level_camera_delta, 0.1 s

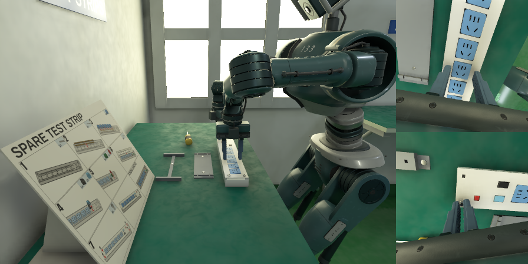R 92 353 1076, 0 100 -1, 31 -1 -95, 8. L 119 350 843, 3 100 1, 100 -3 0, 42. Base. Camera 402, 0 30 96, 100 0 0

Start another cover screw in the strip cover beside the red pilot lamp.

R500504500500514500492 L501490496500510500473 B500500500
